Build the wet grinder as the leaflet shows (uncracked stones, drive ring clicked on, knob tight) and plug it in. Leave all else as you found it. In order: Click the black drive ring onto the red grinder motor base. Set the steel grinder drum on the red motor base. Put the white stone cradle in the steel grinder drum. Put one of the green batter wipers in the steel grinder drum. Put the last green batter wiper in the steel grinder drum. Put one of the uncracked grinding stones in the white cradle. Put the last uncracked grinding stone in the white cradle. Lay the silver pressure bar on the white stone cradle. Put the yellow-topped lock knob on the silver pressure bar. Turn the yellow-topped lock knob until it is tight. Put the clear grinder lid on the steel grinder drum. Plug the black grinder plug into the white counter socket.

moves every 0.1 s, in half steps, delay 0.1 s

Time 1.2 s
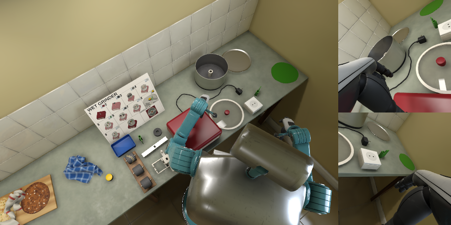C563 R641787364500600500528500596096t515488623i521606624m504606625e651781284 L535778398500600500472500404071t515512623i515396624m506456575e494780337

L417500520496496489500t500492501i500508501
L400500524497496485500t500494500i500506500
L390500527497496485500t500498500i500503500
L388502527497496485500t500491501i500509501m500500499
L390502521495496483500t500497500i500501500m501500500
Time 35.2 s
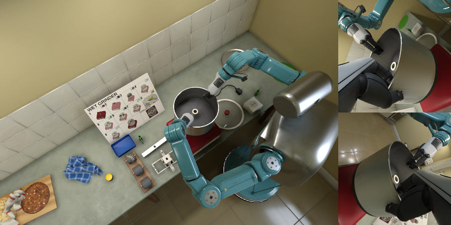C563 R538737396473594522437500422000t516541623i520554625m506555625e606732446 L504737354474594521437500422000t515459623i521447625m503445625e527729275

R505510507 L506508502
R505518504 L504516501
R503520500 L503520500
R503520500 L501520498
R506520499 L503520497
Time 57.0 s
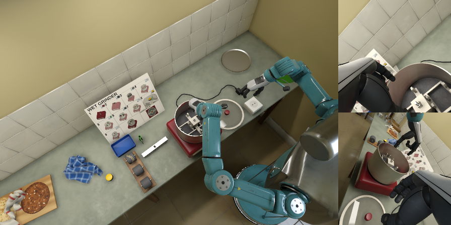C563 R593744398500600500401500489036t515522624i521573626m504572626e662745432 L521747376499600500559501420048t516496625i515409626m506456574e539719285

R500458497e498458499 Lt499488500i499511500
R500478500e498480499 Lt500488500i500512500
R500492500 Lt500499500i500501500
Lt501494499i501506499m500500499
Lt500501500i500503500m500500499
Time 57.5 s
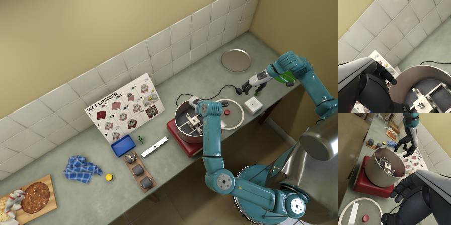C563 R593737398500600500401500489036t515522624i521573626m504572626e661736432 L521745376499600500559501420031t515485624i515420625m506456574e540717286

Lt500497500i500505500m500501500
Lt500496500i500505500m500501500
Lt499500500i500501500m500500501 B501501500
Lt500497500i500503500m500499500 B505505497
Lt499500500i500499500 B511513493
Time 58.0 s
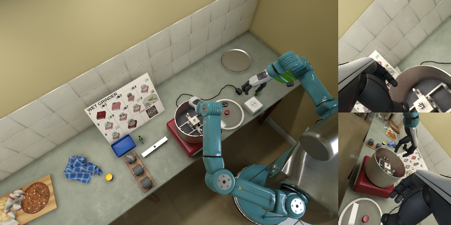C563 R593736398500600500401500489036t515522624i521573626m504572626e661736432 L521744376499600500559501419024t515481624i515426625m506457574e539717286

B517522488
B524529484
B529535481
B534541478
B537545476
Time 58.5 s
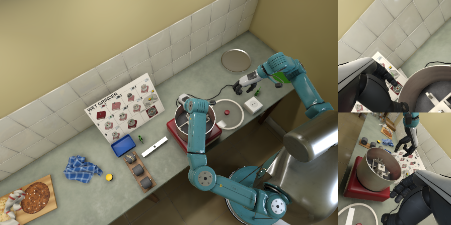C563 R580737398500600500400500495036t515522624i521573626m504572626e651736429 L507744381499600500555501416024t515481624i516425625m506456574e522717289

B540548474
B542549473
B542549472
B541548473
B539546475
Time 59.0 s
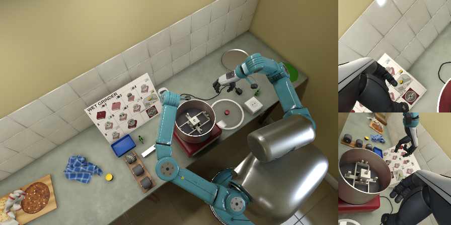C563 R555737401500600500400500505036t515522624i521573626m504572626e630736424 L481745391499600501546501411024t515481624i516425625m506456574e488717298

B536543477
B531538479
B526533482
B521526486
B515518490
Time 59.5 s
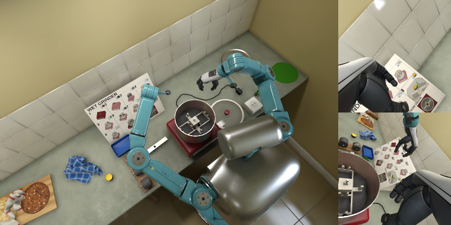C563 R536737404500600500401500513036t515522624i521573626m504572626e611736421 L461745400499600501538501408024t515481624i516425625m506456574e459717308

B509510494
hold
hold
hold
hold
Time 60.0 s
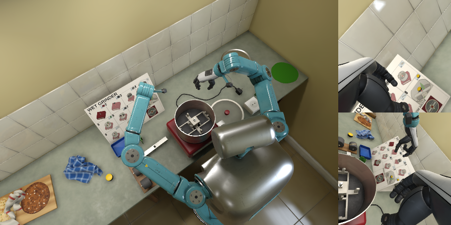C563 R533736405500600500401500515036t515522624i521573626m504572626e607736421 L458744402499600501537501407024t515481624i516425625m506456574e452717311

hold
L490524484500520500500
L478548467500540500500
L467568455500552500500
L465574451498558499500
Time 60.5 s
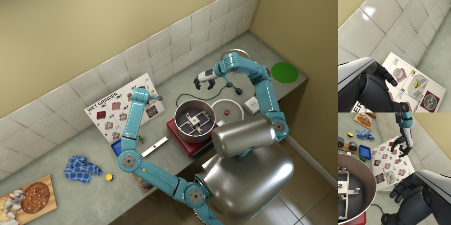C563 R533737405500600500401500515036t515522624i521573626m504572626e607736421 L455751398499600501518501402024t515481624i516425625m506456574e449722306

L466576449498560499500
L468576451500562500500
L465576451500562500500
L464576450498562499500e493542477
L466576449498562499500
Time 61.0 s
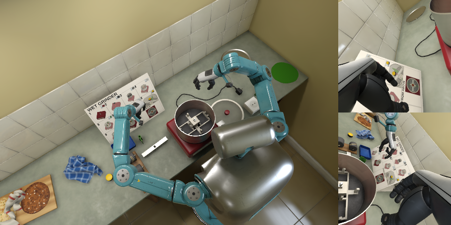C563 R533737405500600500401500515036t515522624i521573626m504572626e607736421 L446772384500600501462501407024t515481624i516425625m506456574e441738294

L466576449499562502500
L466576449499562502500
L468572453500560500500
L475560461500550500500
L480544471499536502500
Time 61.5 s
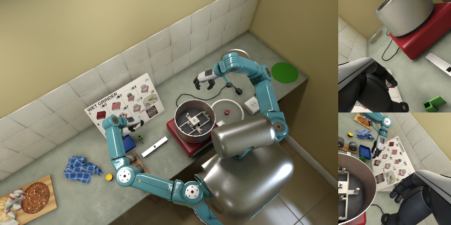C563 R533737405500600500401500515036t515522624i521573626m504572626e607736421 L437792371501600501419501441024t515481624i516425625m506456574e442748294

L489522486499518502500
L497508495499506502500
hold
hold
L506522492
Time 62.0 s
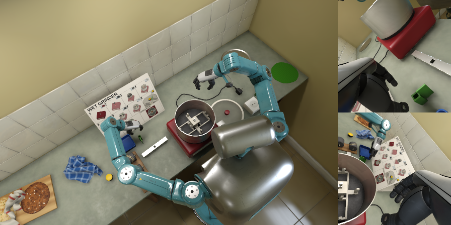C563 R533737405500600500401500515036t515522624i521573626m504572626e607736421 L435796368500600500412500452024t515481624i516425625m506456574e443750297

L511544486
L509546486500502500500
L504538493e499510492
L503536497
L500536500
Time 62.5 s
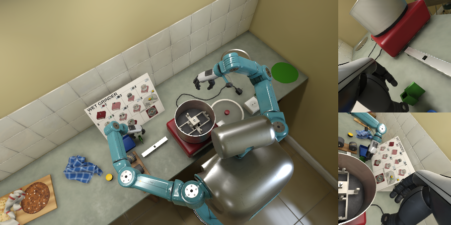C563 R533737405500600500401500515036t515522624i521573626m504572626e607736421 L436806366500600500412500453024t515481624i516425625m506456574e442754294

L500536500
L500532500
L500520500
hold
hold
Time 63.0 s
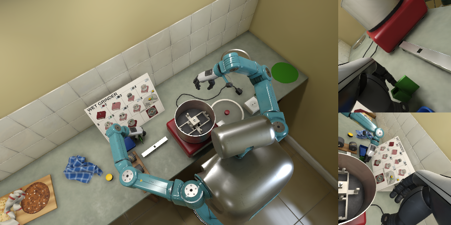C563 R533737405500600500401500515036t515522624i521573626m504572626e607736421 L437813366500600500412500453024t515481624i516425625m506456574e443757294

Lt500497500i499502500
Lt501495500i500504500
Li500504500
Lt500496500i500505500
Lt500496500i500504500
Li500504500
Lt500496500i500505500
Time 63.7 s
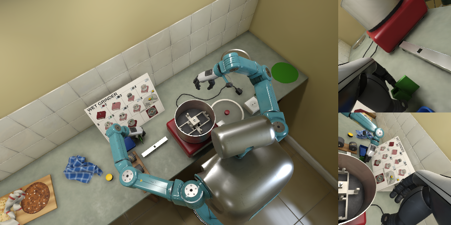C563 R533737405500600500401500515036t515522624i521573626m504572626e607736421 L437813366500600500412500453016t515475624i515431625m506456574e443757294

Lt500496500
Lt500496500i500505500
Lt500496500i500505500
Lt500496500i500505500
Lt499496500i500505500
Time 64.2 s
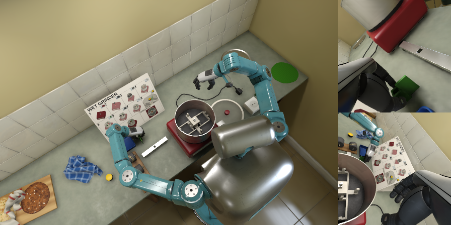C563 R533737405500600500401500515036t515522624i521573626m504572626e607736421 L436813366500600500412500452007t516469624i516437625m506456574e443757294

Lt500499500i500502500
Lt500494498i501507498m500500499
Lt501488496i502512495m500500497
Lt502484495i503515494
Lm500500497
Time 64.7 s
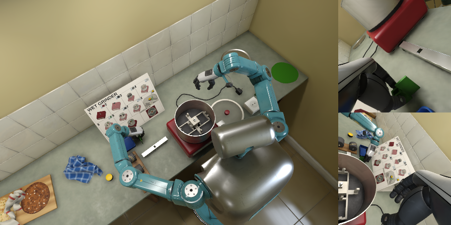C563 R533737405500600500401500515036t515522624i521573626m504572626e607736421 L436813366500600500412500452004t515468624i516440625m506456573e443757294

Lt501484495i502515495m500500497
L500496500m500500497
L500476500t502484495m500500497
L500454500
L500444500m500500497
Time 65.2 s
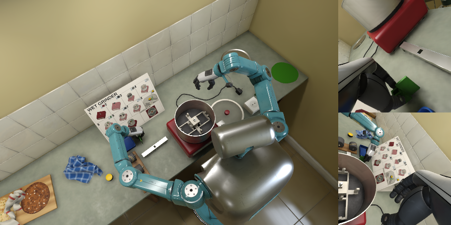C563 R533737406500600500401500515036t515522624i521573626m504572626e607736421 L436811366500600500412500453003t515467624i516441625m506456568e443757294

L500442500
L500446500
L501454498m500500497
L500472500
hold
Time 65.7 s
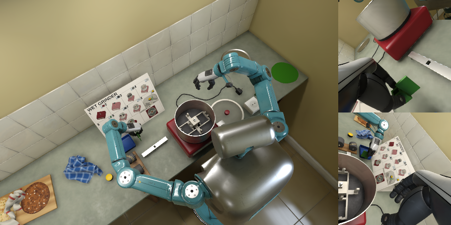C563 R533737405500600500401500515036t515522624i521573626m504572626e607736421 L437797366500600500412500453004t515467624i516441625m507456565e442751293

hold
hold
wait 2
L502500501
hold
hold
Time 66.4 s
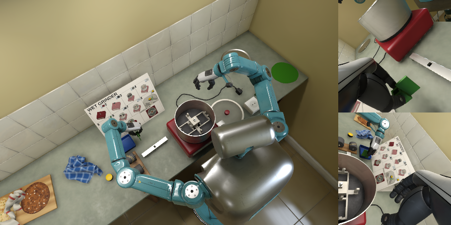C563 R533737405500600500401500515036t515522624i521573626m504572626e607736421 L437796366500600500412500452004t515467624i516441625m507456563e442751293

hold
L530502498500496500500e495496481
L564500498498494499500
L588498497498494499500
L598500497500492497500
L602502498500490497500
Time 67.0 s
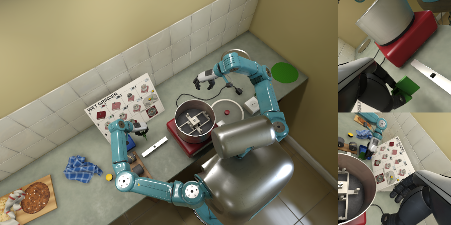C563 R533737405500600500401500515036t515522624i521573626m504572626e607736421 L448796365500600499414500450003t515467624i516441625m507456563e441751288

L603500497500490497500e497498482
L603500497500492497500
L598500497500492497500
L579500498500494500500
L558500498500496500500
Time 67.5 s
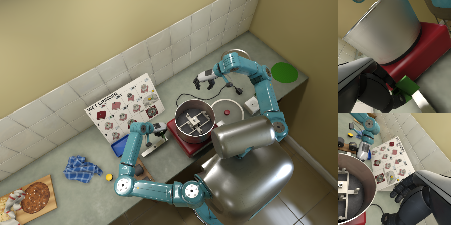C563 R533737405500600500401500515036t515522624i521573626m504572626e607736421 L476796364501600499418500442003t515467624i516441625m507456563e440751284

L531498500
L510500500500498497500
hold
hold
L500498500
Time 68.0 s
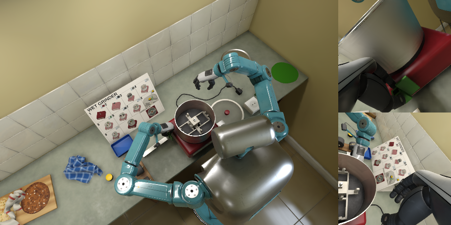C563 R533737405500600500401500515036t515522624i521573626m504572626e607736421 L484796364502600499420501440003t515467624i516441625m507456563e440751285

R501494498 L500492500
R501482498e498488496 L500484500e506500499
R501472498e499476492 L500474500502500501500e510496498
R501464498e500468490 L501464498e513486497
R501456498502500501500e499462489 L500456497e514480499
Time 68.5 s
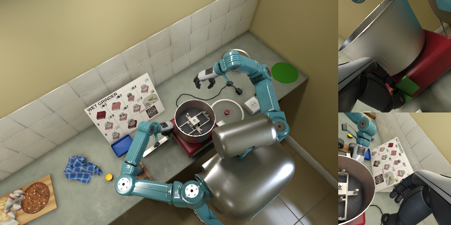C563 R533733405500600500401500515036t515522624i521573626m504572626e607733420 L484792364502600499420501440003t515467624i516441625m507456563e441751285

R500448500e497454487 L498448499e513472500
R500454500e499456489 L500454500e512470502
R500460500e500462490 L500460500e512472502
R500462500e500462490 L500462500e511470499
R500458500e500460490 L500458500e512468502
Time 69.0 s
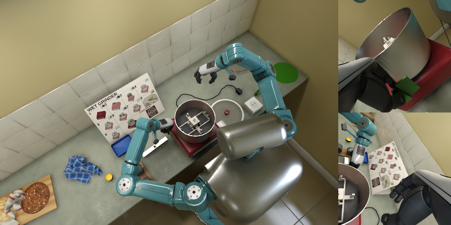C563 R533721405500600501401500515036t515522624i521573626m504572626e607723417 L484780364501600499420501440003t515467624i516441625m507456563e445744284

R500460500e502460491 L500460500e512468502
R500464500e503462490 L500464500e511468499
R500458500e502458491 L500458500e510464500
R500460500e502460491 L500460500e510466500
R500462500e502462491 L500462500e510468500
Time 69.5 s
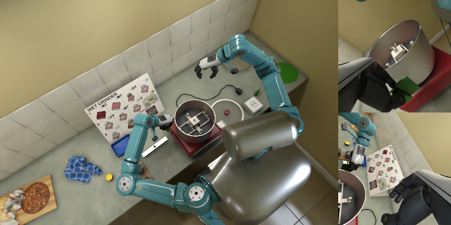C563 R533709405500600501401500515036t515522624i521573626m504572626e607712414 L484769364501600499420501440003t515467624i516441625m507456563e447735284

R500464500e502462491 L500462500e510468500
R500460500e499460492 L500460500e510466500
R500460500e499460492 L500460500e510466500
R499460502e499460492 L499460502e509466502
R499460502e498460493 L500462500e509468502
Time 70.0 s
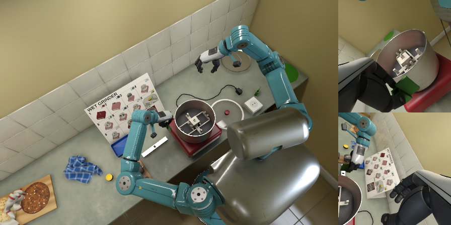C563 R533699405500600501401500515036t515522624i521573626m504572626e607701412 L484758364501600499420501440003t515467624i516441625m507456563e450726284

R500462500e498462493 L500462500e509468502
R500462500e501462493 L500462500e509468502
R500464500e499464494 L502464501e510470503
R499464502498500499500e498464493 L500462500e510470503
R499464502e498464493 L499462502e510470503
